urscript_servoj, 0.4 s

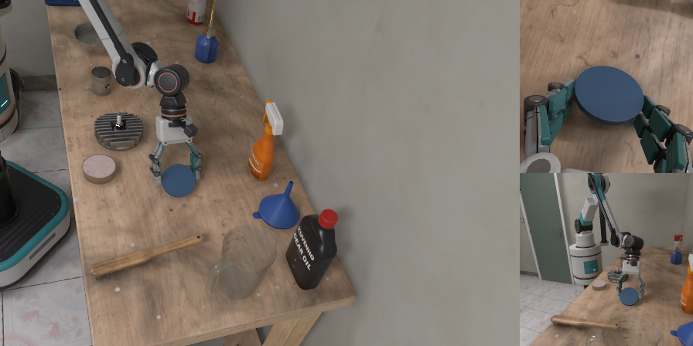R joints -9 51 146 -24 73 55, 749 13 26, 35 -34 -87, -68 -73 1, 89. Torso joints 177. Camera 1132 -779 1019, -14 68 -72, 88 42 22
servoj([-0.1532, 0.8829, 2.5557, -0.4153, 1.2669, 0.9612])
rq_move(66)
set_torso([0.177])

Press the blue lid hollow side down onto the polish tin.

servoj([-0.0698, 0.9014, 2.4241, -0.1291, 1.4482, 0.8215])
rq_move(79)
